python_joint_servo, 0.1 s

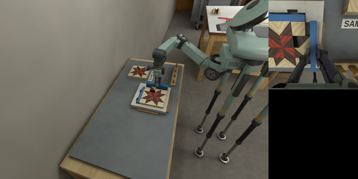R joints 36 110 -75 110 -66 97 78, 621 171 944, 0 0 -100, 1 -100 0, 17. Torso joints 584. Base. Camera 479 987 1647, 28 -68 -68, -94 -32 -7
arm.servo_j([0.635, 1.921, -1.302, 1.928, -1.149, 1.684, 1.354])
arm.gripper.move(0.017)
torso.move(0.584)
base.move(0.000, 0.000, 0.000)

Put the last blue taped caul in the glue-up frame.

arm.servo_j([0.603, 1.928, -1.313, 1.915, -1.151, 1.677, 1.374])
arm.gripper.move(0.009)
